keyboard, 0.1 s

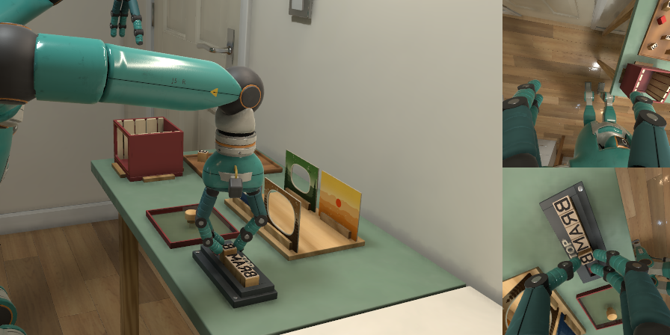R -11 404 810, -1 100 0, -99 -1 -12, 14, tips 0 -16 145, 12 18 147, -12 14 146. L -298 184 1486, 0 100 0, 53 0 -85, 126, tips 0 75 145, 12 -74 147, -12 -74 147. Base. Camera 1254, 2 33 94, 100 -6 0

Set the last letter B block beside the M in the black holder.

R> f2 s1 x14 thumb 0 -1 1 index 0 -1 0
